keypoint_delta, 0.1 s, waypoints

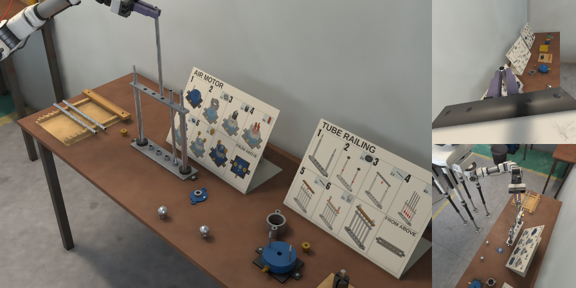R -183 567 1465, 92 31 -25, -26 0 -97, 11. Base. Camera 1117, 0 58 81, 100 0 0

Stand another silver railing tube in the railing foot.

R500507500497502489503502511 B500500500
